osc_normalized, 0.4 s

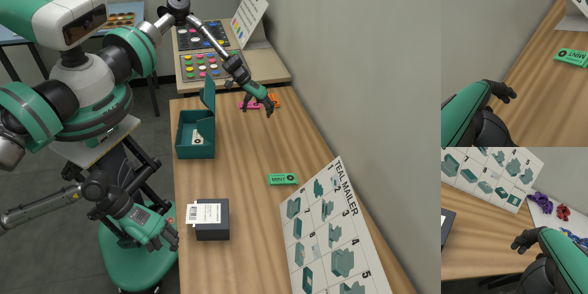R 464 -231 1014, 4 1 -100, 99 13 5, 70, tips 15 4 124, 24 89 125, 6 89 125, -10 40 66, -21 39 59. L 431 435 962, 4 1 -100, -99 -16 -4, 88, tips 15 5 124, 24 -99 125, 6 -98 125, -10 -40 67, -21 -39 60. Base. Camera 803 -459 1706, -38 61 -70, 86 50 -3

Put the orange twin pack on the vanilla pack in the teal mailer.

[0.000, 0.000, 0.000, 0.000, 0.000, 0.000, -0.45, 0.000, 0.000, 0.000, 0.000, 0.000, 0.000, 0.000, 0.000, 0.000, 0.000, 0.000, 0.000, 0.000, 0.000, 0.000, -0.075, 0.549, -0.135, -0.014, 0.017, 0.203, -0.82, 0.000, 0.000, 0.000, 0.000, 0.000, 0.000, 0.000, 0.000, 0.000, 0.000, 0.000, 0.000, 0.000, 0.000, 0.000, 0.000, 0.000, 0.000]
